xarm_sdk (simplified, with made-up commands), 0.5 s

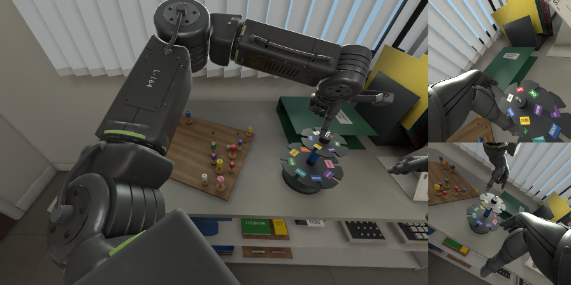R 508 -53 247, -13 12 -98, 71 70 0, 81, tips 13 -10 103, 18 89 104, 3 90 105, -11 90 102, -24 88 86. L 588 157 246, 6 -10 -99, -91 -41 -1, 60, tips 12 9 104, 13 -89 104, 5 -37 66, -8 -34 55, -18 -32 50. Base. Head 49 45. Camera 107 62 553, 46 54 -71, 76 -65 0
right.set_servo_cartesian([507.9, -53.4, 247.1, -179.7, -10.2, 134.7])
right.set_gripper_position(850)
right.move_thumb(12.6, -10.4, 103.3)
right.move_index(17.7, 89.0, 104.3)
right.move_middle(3.3, 89.6, 105.3)
right.move_ring(-10.5, 89.9, 102.2)
right.move_little(-23.6, 87.9, 85.7)
left.set_servo_cartesian([587.7, 157.0, 245.7, -179.4, -6.5, -65.8])
left.set_gripper_position(629)
left.move_thumb(12.4, 9.5, 103.5)
left.move_index(13.1, -88.6, 104.0)
left.move_middle(4.5, -37.0, 65.9)
left.move_ring(-8.4, -33.5, 55.3)
left.move_little(-18.1, -32.4, 49.7)
base.move(0.0, 0.0, 0.0)
head.move(49.1, 44.7)

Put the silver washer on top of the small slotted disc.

right.set_servo_cartesian([508.1, -53.9, 247.1, -179.7, -10.2, 134.7])
right.move_thumb(12.5, -10.3, 103.3)
left.set_servo_cartesian([574.9, 191.5, 240.8, -179.2, -5.8, -65.8])
left.set_gripper_position(446)
left.move_thumb(13.4, -4.2, 97.6)
left.move_index(12.9, -75.6, 98.6)
left.move_middle(5.2, -36.8, 63.5)
left.move_ring(-8.5, -33.7, 54.9)
left.move_little(-17.6, -32.5, 48.9)
head.move(49.0, 44.7)
